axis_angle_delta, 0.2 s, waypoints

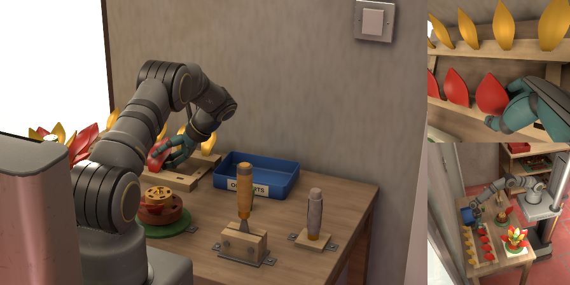R 541 196 852, -55 75 -37, 56 0 -83, 19, tips 13 23 104, 18 55 105, 3 55 105. Base. Camera -697 -588 1592, 80 41 -43, 45 -89 -1

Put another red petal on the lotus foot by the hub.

position: 0.0 0.0 0.0; rotation: 0.19 0.98 0.05 0.6; gripper: 0.0; thumb: 0.1 1.1 -0.2; index: 0.0 -0.8 -0.2; middle: 0.0 -0.8 -0.4
base: 0.0 0.0 0.0
